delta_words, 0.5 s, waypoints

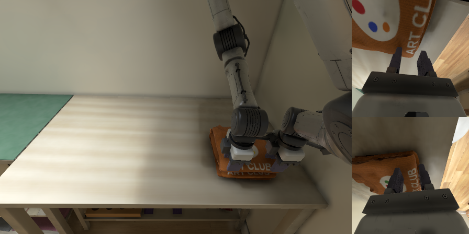R 329 446 402, 0 99 14, 0 14 -99, 38. L 192 447 403, 0 99 14, 0 14 -99, 38. Base. Camera 1308, 2 57 82, 100 -3 0

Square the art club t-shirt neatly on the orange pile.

R left 1 down 29 near 1 tipaway 0 L right 1 down 28 near 1 tipaway 0 B500500500
